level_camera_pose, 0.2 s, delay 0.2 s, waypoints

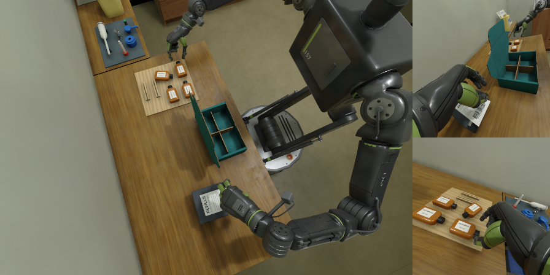R -146 788 659, -3 90 -44, -93 -19 -31, 27, tips 15 18 124, 15 76 126, 6 44 75, -10 40 66, -21 39 60. L 79 700 50, -6 91 42, 86 26 -44, 17, tips 15 -31 124, 24 -63 125, 6 -63 125, -10 -40 66, -22 -39 59. Base. Camera 1631, -1 95 31, 100 1 0
R464697415497590456407481469027t500500500i500500500m500500500r500500500l500500500 L520675262494591542586526456017t500500500i500500500m500500500r500500500l500500500 B500500500

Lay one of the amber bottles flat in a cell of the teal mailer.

R464703415497590457407482469017t500507500i500491500m500499500 L520675262493590542586527456017l500500499
